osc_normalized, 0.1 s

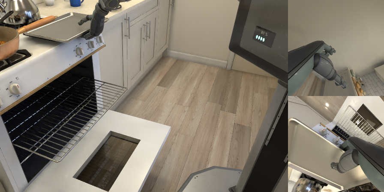R 507 -827 951, 68 -68 -26, -18 19 -97, 20, tips 18 37 148, 25 75 149, 5 75 149, -15 76 145, -33 78 130. L 661 506 1102, 93 -37 3, -38 -93 4, 114, tips 18 13 147, 25 -124 148, 5 -124 149, -15 -125 145, -33 -123 122. Camera 663 385 1340, -32 -76 -56, -93 37 3

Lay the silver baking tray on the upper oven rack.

[0.000, 0.000, 0.000, 0.000, 0.000, 0.000, 0.79, 0.000, 0.025, 0.000, 0.000, -0.025, 0.000, 0.000, -0.025, 0.000, 0.000, -0.019, 0.000, 0.000, -0.019, 0.000, 0.000, 0.000, 0.000, 0.000, 0.000, 0.000, -1.00, 0.000, 0.000, 0.000, 0.000, 0.000, 0.000, 0.000, 0.000, 0.000, 0.000, 0.000, 0.000, 0.000, 0.000, 0.000]
